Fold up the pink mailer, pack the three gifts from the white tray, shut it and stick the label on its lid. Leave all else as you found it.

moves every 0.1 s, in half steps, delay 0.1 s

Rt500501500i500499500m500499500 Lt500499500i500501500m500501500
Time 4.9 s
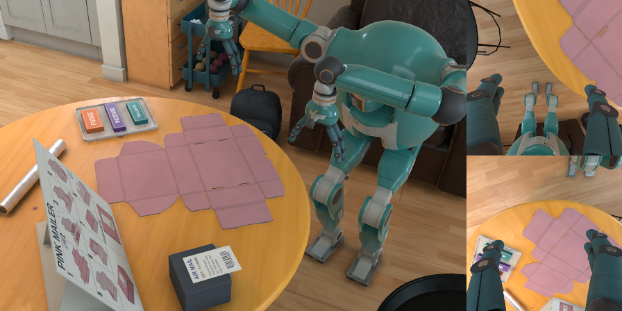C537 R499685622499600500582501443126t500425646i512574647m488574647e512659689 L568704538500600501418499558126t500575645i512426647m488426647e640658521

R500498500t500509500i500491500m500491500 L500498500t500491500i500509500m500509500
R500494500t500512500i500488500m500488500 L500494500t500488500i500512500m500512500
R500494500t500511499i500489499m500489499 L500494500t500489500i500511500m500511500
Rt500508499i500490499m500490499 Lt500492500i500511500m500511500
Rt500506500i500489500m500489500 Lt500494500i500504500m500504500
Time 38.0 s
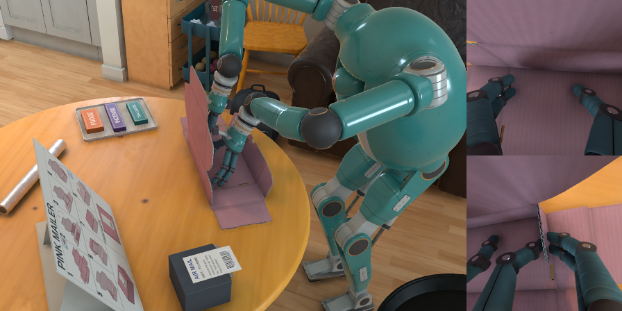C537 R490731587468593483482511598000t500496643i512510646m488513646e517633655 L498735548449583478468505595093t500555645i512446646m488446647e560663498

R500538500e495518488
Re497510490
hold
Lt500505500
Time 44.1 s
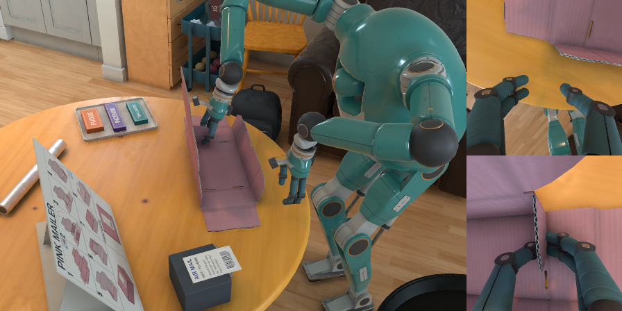C537 R490735587467593483482511598000t500494644i512508645m488509641e516635654 L544728518481597512475483595050t500534645i512467647m488468647e605647461

L393514532484498527500
L406510543480496525500
L429508561481496517500e406526553
L452508577481494511500e401522567
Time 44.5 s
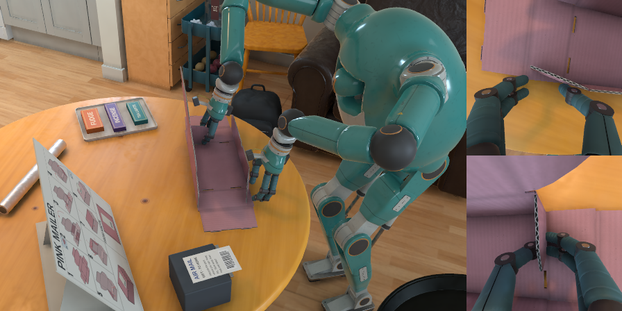C537 R489735586467593483482511598000t500494644i512509645m488508641e516635654 L525731527465594499475492597047t500531645i512467647m488468647e586654470

L480506575484494505500t500504501
L499502564490496501500t500505501
L510502547494498500500t500505501
L514502531
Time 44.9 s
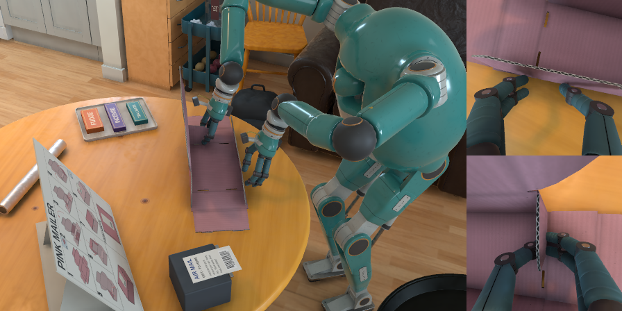C537 R489735586467593483482512598000t500494644i512509645m488507641e516635654 L525731541463593490473500596049t500534646i512467647m488468647e573657480

L509502515t500503500
hold
Lt500501500
Lt500499500
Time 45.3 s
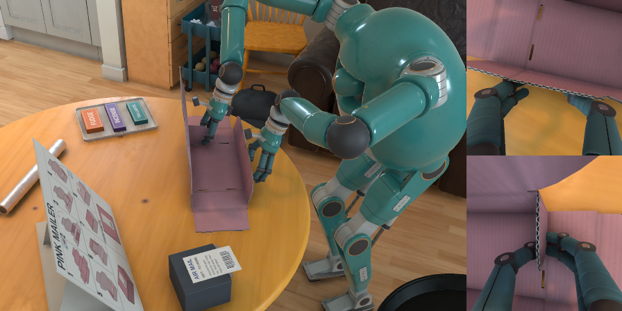C537 R489735586467593483482512598000t500494644i512509645m488507641e516635654 L526731543464593490473500596051t500535646i512467647m488468647e571657481

hold
hold
Lt500499500
Lt500498500
L494504498
L492506497
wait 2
L491478491t500497500i500503500m500503500
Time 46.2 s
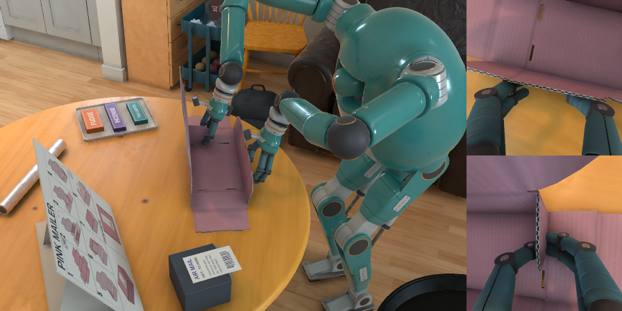C537 R489735586467593483482512598000t500494644i512509645m488507641e516635654 L526731543464593490473500596050t500534646i512467647m488468647e572658481

L484450479502500500500t500489500i500511500m500511500
L473434460506502500500t500493498i500505499m500505499
L469432439512504501500t500480494i500515496m500515496
L469442413520508502500t500471487i500523492m500523492
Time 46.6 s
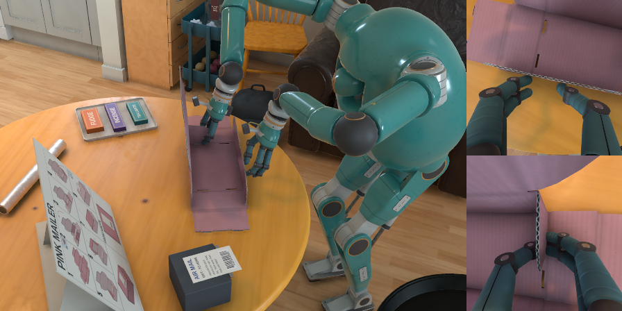C537 R489735586467593482482512598000t500494644i512509645m488507641e516635654 L523720537463593493474497596034t500526645i512475646m488475646e579649474

L474462398526514496500t500472488i500523492m500523492e599468439
L482484420525516490500t500510505i500494503m500494503
L488496467m500486506
L494502496504502496500
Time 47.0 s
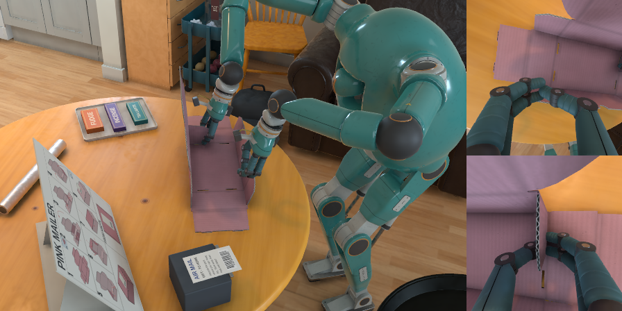C537 R489735586467593483482512598000t500494644i512509645m488507641e516635654 L519713520466593512482481597004t500509640i512488643m488488643e594645466

L496502502500500498500t500508503
Li500498501m500498501
L496502498500500498500
L497508482515510489500
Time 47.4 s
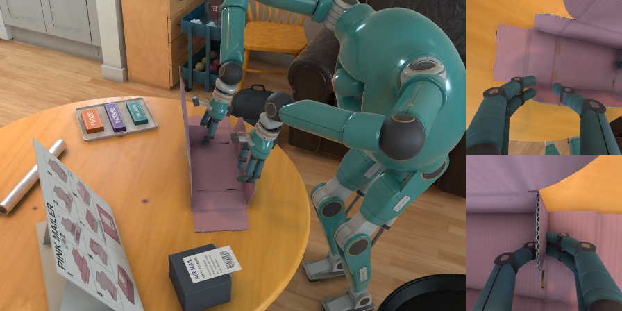C537 R489735586467593483482512598000t500494644i512509645m488507641e516635654 L518713520467594512482481597026t500522646i512479646m488479646e594645466

L495512460532524476500e517524489
L492514445542532469500e502546494
L494514447545532467500e479554506
L496514454542532471500
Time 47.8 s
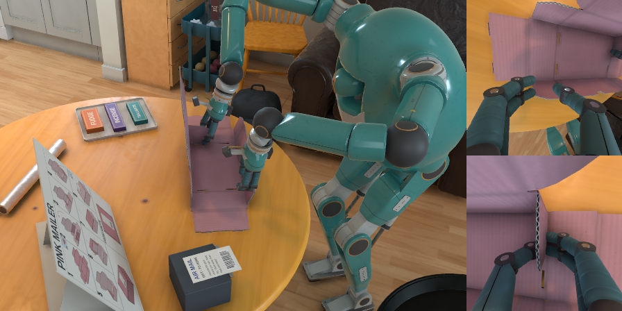C537 R489735586467593483482512598000t500494644i512509645m488507641e516635654 L519715512488591539494460591027t500522646i512479647m488479647e594653465

L494510469532522480500
L497510488517512489500
L498506496506504496500
hold
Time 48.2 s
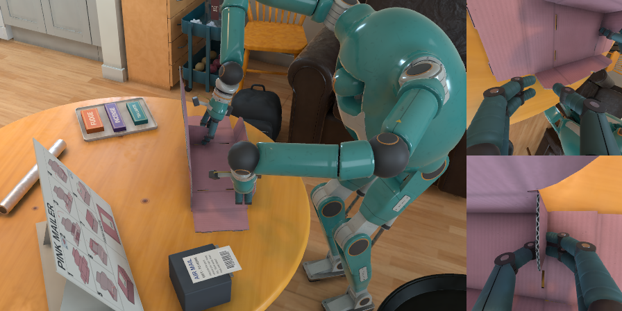C537 R489735586467593483482512598000t500494644i512509645m488507641e516635654 L519716507506582557500443582027t500522646i512479647m488479647e589659468

hold
hold
L460506477483492517500t500507500i500493500m500493500
L425510456467484534500t500512500i500488500m500488500
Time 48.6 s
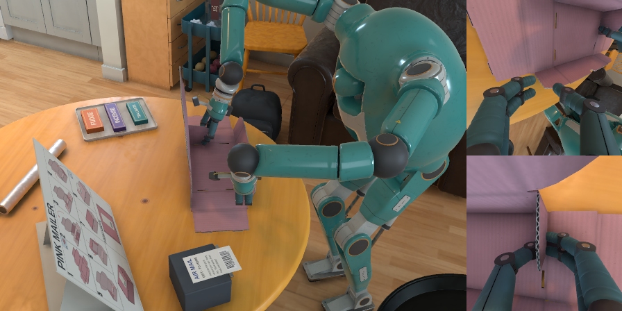C537 R489735586467593483482512598000t500494644i512509645m488507641e516635654 L518716506504583556500444583027t500523646i512478647m488479647e589658468

L415514453461482539500
L415518461461480537500
L412522467463482535500
L412528473469486532500
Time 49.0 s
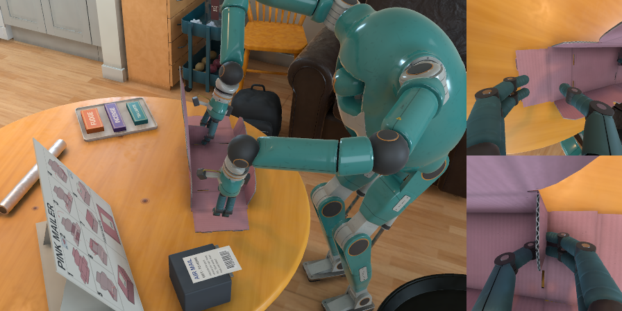C537 R489735586467593483482512598000t500494644i512509645m488507641e516635654 L500719496473592529500470595049t500534646i512467647m488467647e587656469

L411536481483490519500e451516532
L414540493493496508500
L432532527494498502500
L462522557492496499500
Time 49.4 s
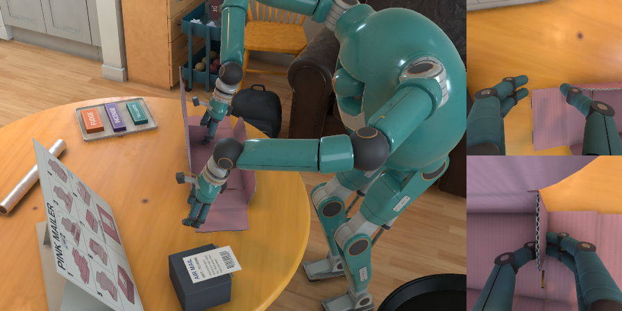C537 R489735586467593483482512598000t500494644i512509645m488507641e516635654 L482726493462591517497481598050t500534646i512467647m488467647e576661478

L513516565
L562516559
L578510552496498500500
L574506554494498500500
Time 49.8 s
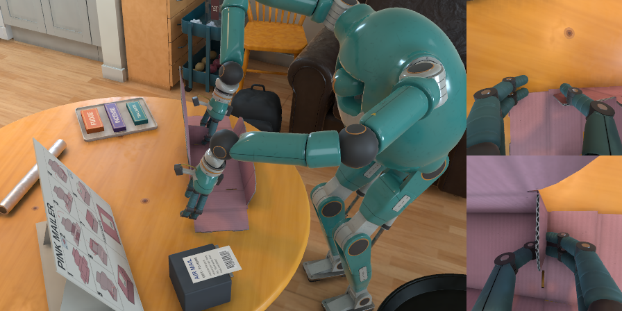C537 R489735586467593483482512598000t500494644i512509645m488507641e516635654 L488728507461591513495484599050t500534646i512467647m488467647e580658474

L550504554
L528504548498500498500
L509502539498500498500
L502500528498500498500t500502500
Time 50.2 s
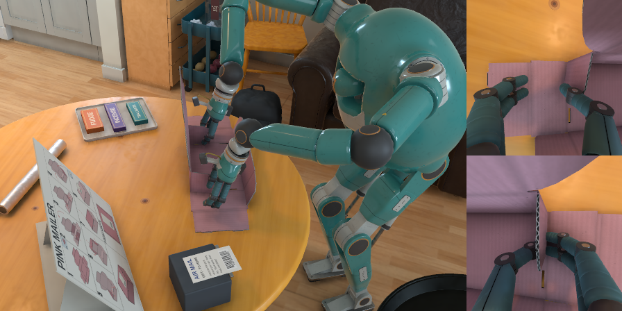C537 R489735586467593483482512598000t500494644i512509645m488507641e516635654 L498728517461592509494488599048t500532645i512467647m488467647e581657473

L508494501t500504500
L518490479502502498500t500507501e525484482
L514492471e523484484
L506496480t500501500
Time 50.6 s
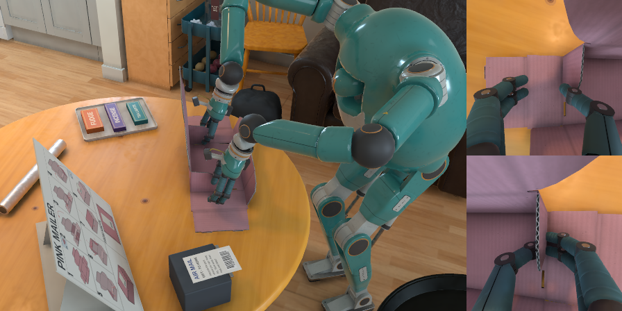C537 R489735586467593482482512598000t500494644i512509645m488507641e516635654 L501726516461592509494488599051t500535646i512467647m488467647e585654471

L501502492t500499500
hold
hold
L531486464503502492500
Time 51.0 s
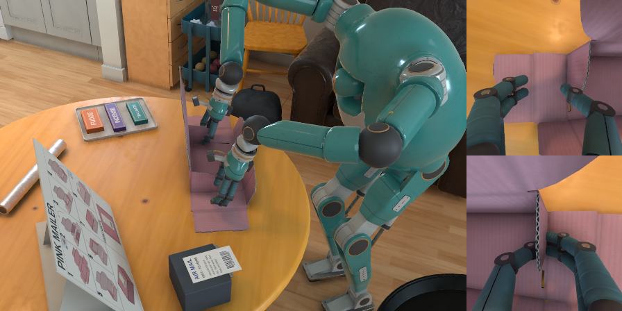C537 R489735586467593483482512598000t500494644i512509645m488507641e516635654 L502726514462592509494487599051t500534646i512467647m488467647e585654470

L567470433505502484500
L593464437508500479500
L607466460506500472500
L603474486506502470500
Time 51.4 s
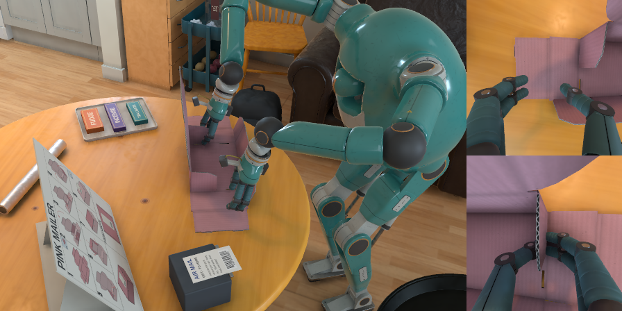C537 R489735586467593483482512598000t500494644i512509645m488507641e516635654 L519719503473595513493484599050t500534646i512467647m488467647e602647462

L586490507506502472500
L557534518504500480500e506500498
L524572522
L470564526499500508500
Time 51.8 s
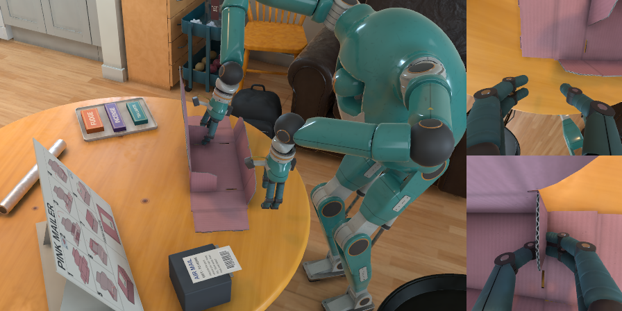C537 R489735586467593483482512598000t500494644i512509645m488507641e516635654 L536722505488598516491483598050t500534646i512467647m488467647e605647461

L421536532496500522500
R503542508 L402516543492500529500
L410510553486498531500
L432508571482494525500
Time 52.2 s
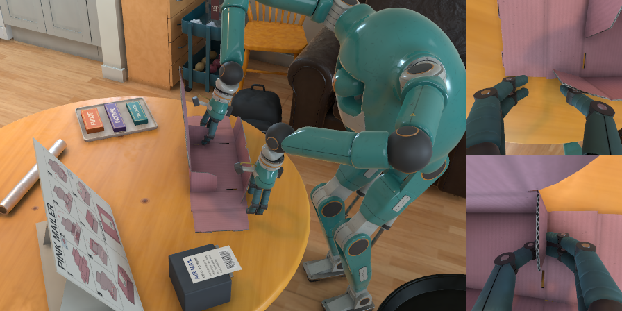C537 R489735586467593483482512598000t500494644i512509645m488507641e516635654 L520729513472595512494486599050t500533646i512467647m488467647e593653466

L459510587481494517500e420516548
L489510587483494507500
L513506569488496501500t500503500
L523502546492498499500
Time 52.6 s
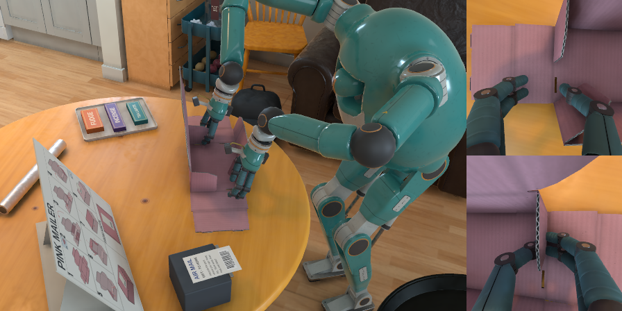C537 R489735586467593482482512598000t500494644i512509645m488507641e516635654 L514730530463593499490497599050t500534646i512467647m488467647e579656474

L522502530
L513502515
L502504504500500500500
hold
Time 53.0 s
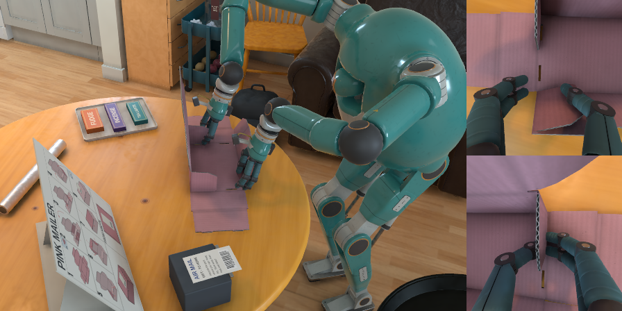C537 R489735586467593483482512598000t500494644i512509645m488507641e516635654 L518730535463593496490500599051t500535646i512467647m488467647e577657476

hold
L498502500
Lt500499500
hold
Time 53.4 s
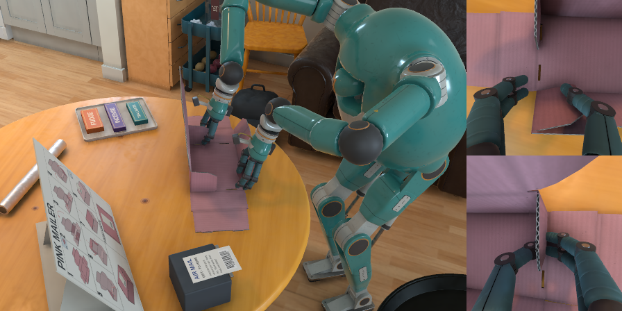C537 R489735586467593483482512598000t500494644i512509645m488507641e516635654 L519730535463593496489500599051t500535646i512467647m488467647e577657476

L494492496t500493500i500508500m500508500
L489468487t500488500i500512500m500512500
L478446474504502500500t500493499i500506499m500506499
L465434457508504499500t500482494i500514496m500514496
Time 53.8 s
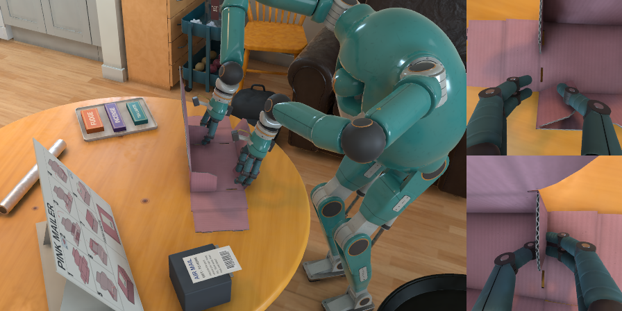C537 R489735586467593482482512598000t500494644i512509645m488507641e516635654 L517723532462593497490499600033t500526645i512475647m488475647e580653474

L455436434514506499500t500472488i500522492m500522492
L451452412520510496500t500474489i500521493m500521493
L455472408525514488500t500511505i500493503m500493503
L467492427528522476500i500486506m500486506
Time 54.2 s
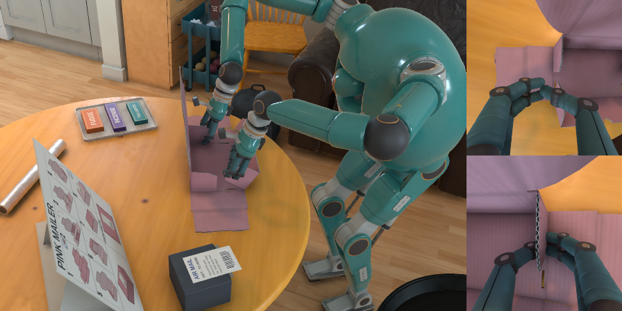C537 R489735586467593483482512598000t500494644i512509645m488507641e516635654 L508712516467593513497485599000t500504638i512492642m488492642e589648468

L476504444531526468500
L481508454533528466500
L487512465528524470500t500502501
L490514473524520476500
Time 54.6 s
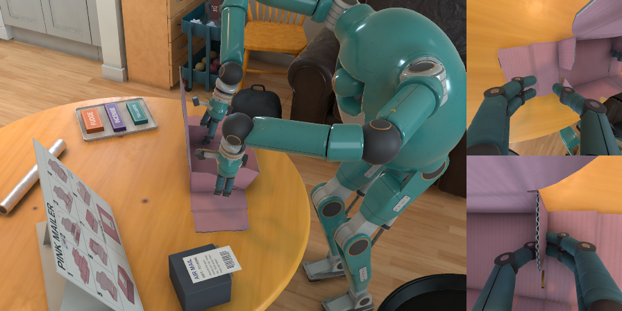C537 R489735586467593483482512598000t500494644i512509645m488507641e516635654 L505713506493592539509461592026t500522645i512479646m488479646e582654472

L494516475522518480500
L494516473522518480500
L494514477517516483500
L495512488511510489500
